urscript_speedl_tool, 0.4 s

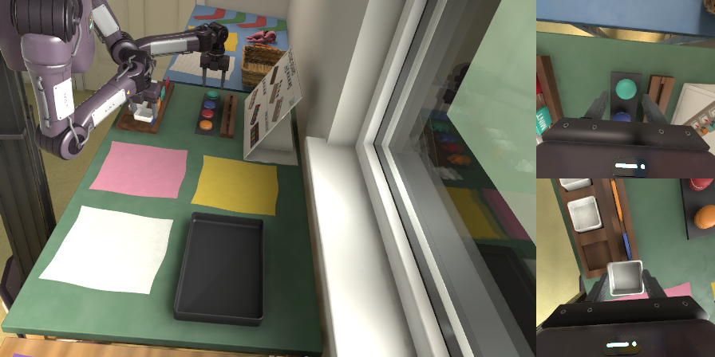R -299 760 1251, 4 97 24, 99 0 -14, 59. L -100 777 1569, 1 100 0, 100 -1 0, 61. Base. Camera 846, 10 61 78, 99 -16 0

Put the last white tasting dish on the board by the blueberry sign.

speedl(in_tool([0.076, -0.133, 0.053, 0.09, 0.01, -0.32]), a=5) # right
rq_move(126) # right
speedl(in_tool([0.000, 0.000, 0.000, 0.00, 0.00, 0.00]), a=5) # left
rq_move(113) # left
set_base([0.000, 0.000, 0.000])
